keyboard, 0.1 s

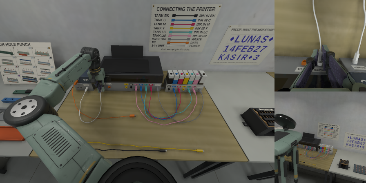R -241 513 536, 0 100 -1, -100 0 -1, 11. Base. Head 0 45. Camera 570, 0 71 71, 100 0 0

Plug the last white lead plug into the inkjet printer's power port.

> w2 x5
